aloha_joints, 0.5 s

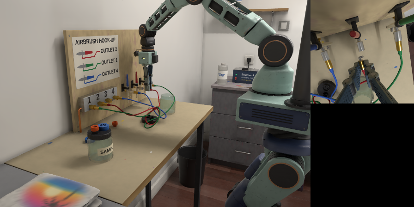R joints -6 49 -20 74 17 60 -25, 630 -68 113, 0 0 -100, 14 -99 0, 11. Torso joints 378. Base. Camera -136 971 407, 55 -79 -29, -82 -57 0
[-0.097, 0.862, -0.352, 1.293, 0.303, 1.041, -0.440, 0.08, 0.378, 0.000, 0.000, 0.000]

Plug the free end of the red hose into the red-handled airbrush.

[-0.076, 0.897, -0.349, 1.227, 0.303, 1.071, -0.442, 0.00, 0.378, 0.000, 0.000, 0.000]
